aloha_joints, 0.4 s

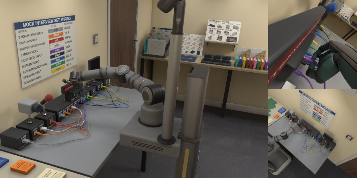R joints 36 78 66 57 74 -81 -59, 640 -186 110, 24 -2 -97, -6 -100 0, 0, tips 13 33 89, 16 51 90, 5 38 53. Torso joints 577. Base. Camera -249 1216 806, 30 -88 -36, -94 -34 4
[0.635, 1.353, 1.153, 0.995, 1.292, -1.412, -1.029, 0.00, 0.013, 0.033, 0.089, 0.016, 0.051, 0.090, 0.005, 0.038, 0.053, 0.577, 0.000, 0.000, 0.000]

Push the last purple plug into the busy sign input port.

[0.582, 1.378, 1.149, 0.900, 1.293, -1.404, -1.070, 0.00, 0.017, 0.048, 0.080, 0.018, 0.037, 0.082, 0.005, 0.038, 0.053, 0.577, 0.000, 0.000, 0.000]
